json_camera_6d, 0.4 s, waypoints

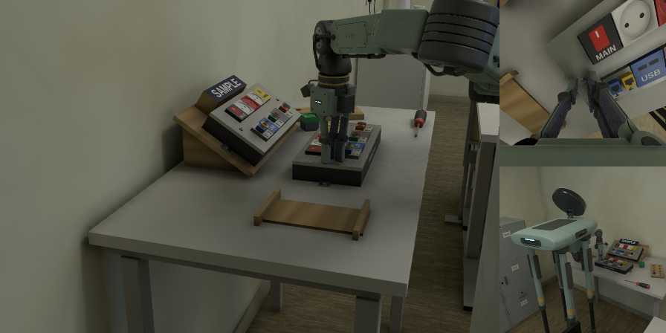R 174 -28 1215, 1 94 35, 78 -23 59, 17. Base. Camera 464, -1 -94 -35
{"arm": {"position": [0.174, -0.028, 1.215], "rotation": [-0.629, -0.261, 0.732, 0.777, -0.229, 0.586], "gripper": 0.017}, "base": [0.000, 0.000, 0.000]}

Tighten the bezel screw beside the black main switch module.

{"arm": {"position": [0.177, -0.027, 1.220], "rotation": [-0.985, -0.046, 0.167, 0.172, -0.346, 0.922], "gripper": 0.017}, "base": [0.000, 0.000, 0.000]}
